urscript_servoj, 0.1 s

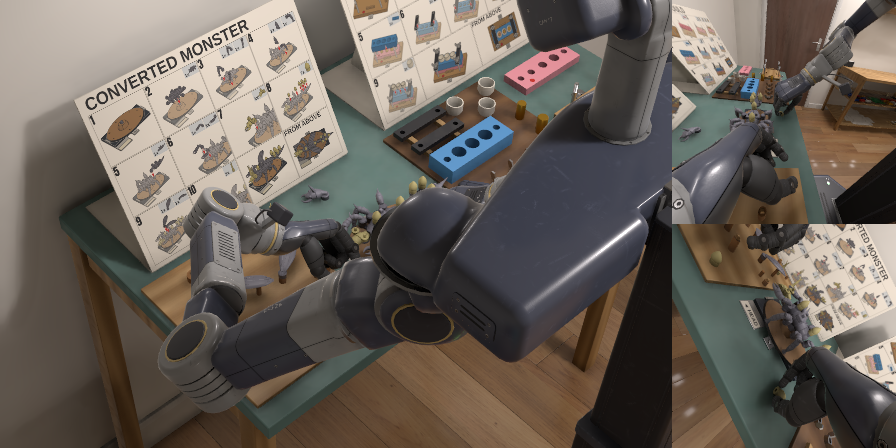R joints 84 52 -140 119 -6 -58 47, 349 -180 17, 10 -23 -97, 91 41 0, 5, tips 15 33 124, 16 62 125, 7 44 68, -10 40 60, -21 40 54. L joints 39 55 -92 68 115 -79 -40, 367 53 79, -69 -17 -70, -23 97 0, 13, tips 15 -27 125, 15 -67 126, 7 -44 74, -10 -40 66, -21 -39 60. Torso joints 648. Base. Camera -402 787 1345, 50 -46 -73, -66 -75 1
servoj([1.4692, 0.9021, -2.4457, 2.0715, -0.1124, -1.0075, 0.8195]) # right
rq_move(240) # right
set_thumb([0.015, 0.033, 0.124]) # right
set_index([0.016, 0.062, 0.125]) # right
set_middle([0.007, 0.044, 0.068]) # right
set_ring([-0.010, 0.040, 0.060]) # right
set_little([-0.021, 0.040, 0.054]) # right
servoj([0.6747, 0.9580, -1.6087, 1.1895, 2.0045, -1.3730, -0.7031]) # left
rq_move(219) # left
set_thumb([0.015, -0.027, 0.125]) # left
set_index([0.015, -0.067, 0.126]) # left
set_middle([0.007, -0.044, 0.074]) # left
set_ring([-0.010, -0.040, 0.066]) # left
set_little([-0.021, -0.039, 0.060]) # left
set_torso([0.648])
set_base([0.000, 0.000, 0.0000])

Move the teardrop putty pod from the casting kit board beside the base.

servoj([1.4868, 0.9447, -2.4247, 2.0677, -0.0297, -0.9162, 0.8195]) # right
rq_move(229) # right
set_thumb([0.014, 0.029, 0.125]) # right
set_index([0.015, 0.065, 0.126]) # right
set_middle([0.007, 0.044, 0.074]) # right
set_ring([-0.010, 0.040, 0.064]) # right
set_little([-0.021, 0.039, 0.058]) # right
set_little([-0.022, -0.039, 0.059]) # left
